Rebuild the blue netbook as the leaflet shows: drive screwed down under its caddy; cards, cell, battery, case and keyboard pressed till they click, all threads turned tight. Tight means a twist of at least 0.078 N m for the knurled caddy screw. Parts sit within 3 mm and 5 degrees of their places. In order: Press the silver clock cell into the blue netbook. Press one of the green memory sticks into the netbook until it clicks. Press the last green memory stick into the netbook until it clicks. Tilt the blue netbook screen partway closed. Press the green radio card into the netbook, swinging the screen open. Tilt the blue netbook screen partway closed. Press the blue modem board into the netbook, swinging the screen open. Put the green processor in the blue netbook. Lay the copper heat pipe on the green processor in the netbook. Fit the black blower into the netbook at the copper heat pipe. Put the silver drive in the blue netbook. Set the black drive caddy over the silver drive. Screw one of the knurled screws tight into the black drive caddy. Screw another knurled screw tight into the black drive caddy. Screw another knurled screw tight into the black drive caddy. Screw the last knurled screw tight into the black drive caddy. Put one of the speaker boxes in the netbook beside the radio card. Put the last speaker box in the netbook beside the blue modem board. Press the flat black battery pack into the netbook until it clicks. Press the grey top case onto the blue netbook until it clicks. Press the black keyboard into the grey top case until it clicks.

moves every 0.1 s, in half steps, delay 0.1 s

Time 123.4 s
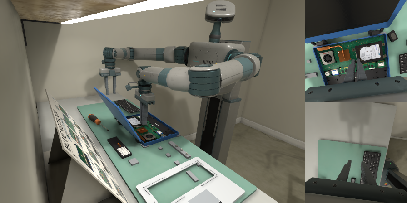C520 R434594533500600500584500554038e457532614 L494609459500600500467500594008e545530392

L501502497501642502500
L502502499500642500500
L500502500500634500500e498490501
L500502500500596500500
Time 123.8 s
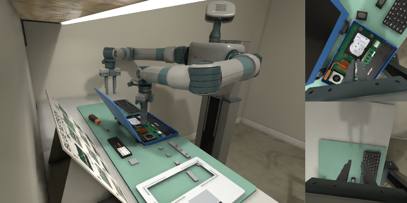C520 R434594533500600500584500554038e457532614 L494609458500600500539500592008e546529392

hold
L502502499501518502500
hold
hold
